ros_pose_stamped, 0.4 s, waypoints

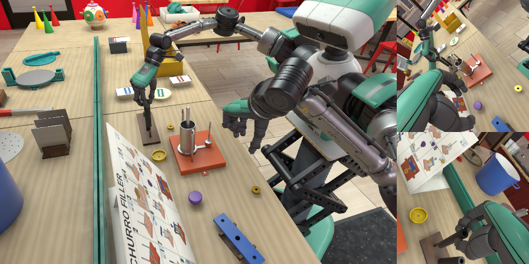R 648 -220 179, -1 1 -100, 80 60 0, 9, tips 15 35 124, 24 58 125, 6 60 124, -10 40 59, -21 40 54. L 484 217 317, 0 0 -100, -3 100 0, 45, tips 15 -17 124, 23 -77 125, 6 -77 125, -10 -40 66, -21 -39 59. Base. Camera 736 607 690, -26 -74 -62, -95 30 4
right_pose: {position: {x: 0.6483, y: -0.2198, z: 0.1787}, orientation: {x: -0.449, y: -0.894, z: -0.002, w: 0.004}}
right_gripper: {position: 0.0093}
right_thumb: {thumb_x: 0.0145, thumb_y: 0.0347, thumb_z: 0.1238}
right_index: {index_x: 0.0236, index_y: 0.0583, index_z: 0.1253}
right_middle: {middle_x: 0.0059, middle_y: 0.0598, middle_z: 0.1244}
right_ring: {ring_x: -0.0097, ring_y: 0.0400, ring_z: 0.0593}
right_little: {little_x: -0.0212, little_y: 0.0399, little_z: 0.0541}
left_pose: {position: {x: 0.4838, y: 0.2170, z: 0.3173}, orientation: {x: 0.013, y: -1.000, z: -0.002, w: 0.001}}
left_gripper: {position: 0.0446}
left_thumb: {thumb_x: 0.0151, thumb_y: -0.0171, thumb_z: 0.1242}
left_index: {index_x: 0.0235, index_y: -0.0768, index_z: 0.1251}
left_middle: {middle_x: 0.0063, middle_y: -0.0767, middle_z: 0.1251}
left_ring: {ring_x: -0.0097, ring_y: -0.0399, ring_z: 0.0664}
left_little: {little_x: -0.0209, little_y: -0.0395, little_z: 0.0593}
base: {forward: 0.0000, left: 0.0000, turn_left: 0.000}

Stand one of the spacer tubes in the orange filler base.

right_pose: {position: {x: 0.5888, y: -0.1872, z: 0.2586}, orientation: {x: -0.544, y: -0.839, z: 0.001, w: 0.002}}
right_gripper: {position: 0.0000}
right_thumb: {thumb_x: 0.0165, thumb_y: 0.0473, thumb_z: 0.1203}
right_index: {index_x: 0.0226, index_y: 0.0508, index_z: 0.1228}
right_middle: {middle_x: 0.0059, middle_y: 0.0555, middle_z: 0.1231}
right_ring: {ring_x: -0.0097, ring_y: 0.0414, ring_z: 0.0565}
right_little: {little_x: -0.0214, little_y: 0.0411, little_z: 0.0512}
left_pose: {position: {x: 0.4835, y: 0.2172, z: 0.3172}, orientation: {x: 0.013, y: -1.000, z: -0.002, w: 0.001}}
left_gripper: {position: 0.0450}
left_thumb: {thumb_x: 0.0153, thumb_y: -0.0164, thumb_z: 0.1240}
left_index: {index_x: 0.0233, index_y: -0.0767, index_z: 0.1249}
left_middle: {middle_x: 0.0060, middle_y: -0.0772, middle_z: 0.1248}
left_ring: {ring_x: -0.0098, ring_y: -0.0399, ring_z: 0.0665}
left_little: {little_x: -0.0207, little_y: -0.0395, little_z: 0.0593}
